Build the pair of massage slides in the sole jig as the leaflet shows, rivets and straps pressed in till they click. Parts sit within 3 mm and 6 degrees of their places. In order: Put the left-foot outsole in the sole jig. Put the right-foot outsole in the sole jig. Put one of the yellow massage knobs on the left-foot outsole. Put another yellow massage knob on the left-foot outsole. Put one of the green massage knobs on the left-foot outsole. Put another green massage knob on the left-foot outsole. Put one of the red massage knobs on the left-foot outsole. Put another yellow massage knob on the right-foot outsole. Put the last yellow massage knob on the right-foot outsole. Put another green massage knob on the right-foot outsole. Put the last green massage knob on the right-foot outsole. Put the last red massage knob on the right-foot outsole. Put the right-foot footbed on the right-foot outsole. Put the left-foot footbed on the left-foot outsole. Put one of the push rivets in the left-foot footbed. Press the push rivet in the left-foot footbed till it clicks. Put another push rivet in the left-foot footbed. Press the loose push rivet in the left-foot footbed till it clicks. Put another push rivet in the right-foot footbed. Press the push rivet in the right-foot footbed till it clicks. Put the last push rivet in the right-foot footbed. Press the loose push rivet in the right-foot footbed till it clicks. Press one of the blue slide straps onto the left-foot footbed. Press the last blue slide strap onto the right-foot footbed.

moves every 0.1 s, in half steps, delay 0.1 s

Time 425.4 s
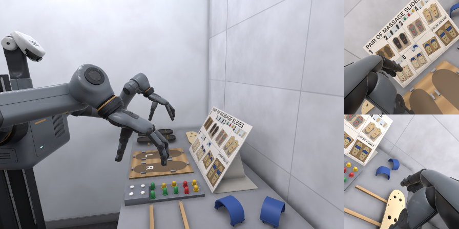C514 R478556364500600500600500500096t517487622i529606624m506607625r482607621e383523308 L484563493500600500400500500096t517513622i529394623m506393625r482393621e403565544

hold
R500496500 L500496500
R500490500e500490500 L500490500e500490500
R500480500e500478500 L500480500e500480500
R500470500e500468500 L498470499e498470499
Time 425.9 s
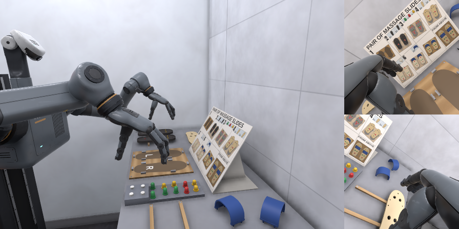C514 R478555364500600500600500500096t517487622i529606624m506607625r482607621e383522308 L484561493500600500400500500096t517513622i529394623m506393625r482393621e404564544

R498462499e500462500 L498462499e498462499
R498454499e500456500 L500454500e500454500
R500448500e502454501 L500448500e502452501
R500444500e502454501 L499444502e504450500
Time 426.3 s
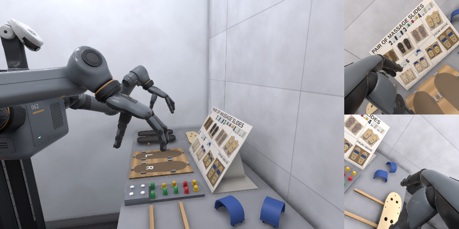C514 R478545364500600500600500500096t517487622i529606624m506607625r482607621e383514308 L484552492500600500400500500096t517513622i529394623m506393625r482393621e404556544

R500450500e500456500 L499450502e502454501
R500458500e500458500 L500458500e500458500
R500460500e500458500 L500460500e500458500
R500458500e500458500 L500458500e500458500
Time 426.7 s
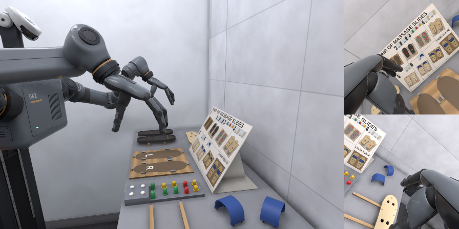C514 R478535364500600500600500500096t517487622i529606624m506607625r482607621e383504308 L484541493500600500400500500096t517513622i529394623m506393625r482393621e404546544

R500460500e500460500 L500460500e500460500
R500458500e500460500 L500458500e500460500
R499460502e500460500 L500460500e500460500
R499464502e498460499 L500462500e500462500
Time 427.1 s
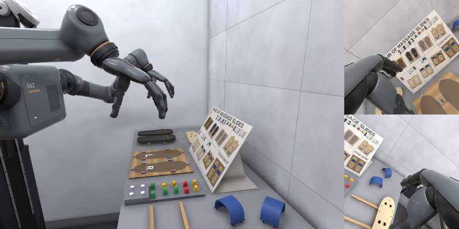C514 R478527364500600500600500500096t517487622i529606624m506607625r482607621e383495308 L484533493500600500400500500096t517513622i529394623m506393625r482393621e404537544

R500462500e500462500 L500462500e500462500
R498460499e500462500 L500462500e500462500
R498460499e500462500 L500460500e500460500
R500460500e500460500 L500460500e500460500
